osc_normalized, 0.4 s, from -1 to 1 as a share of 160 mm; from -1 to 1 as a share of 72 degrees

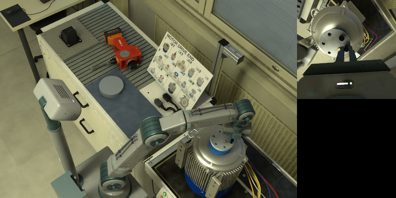R 523 -254 428, 0 -1 -100, 69 -72 0, 14. Base. Camera -273 -620 1798, 38 45 -81, 78 -63 2

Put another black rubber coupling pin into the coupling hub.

[0.000, 0.000, 0.000, 0.000, 0.000, 0.003, 0.47, 0.000, 0.000, 0.000]
